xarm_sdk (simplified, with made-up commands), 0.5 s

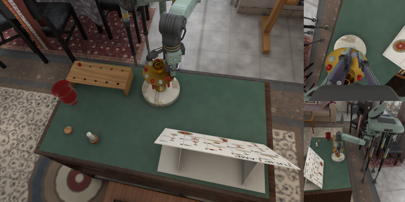R 605 376 191, 0 0 -100, 82 57 0, 16. Base. Camera 1116 559 920, -41 -25 -88, -37 92 -9
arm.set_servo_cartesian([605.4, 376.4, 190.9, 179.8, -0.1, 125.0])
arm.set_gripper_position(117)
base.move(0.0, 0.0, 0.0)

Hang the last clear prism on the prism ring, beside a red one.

arm.set_servo_cartesian([605.8, 376.3, 190.5, 179.7, 0.0, 125.0])
arm.set_gripper_position(167)
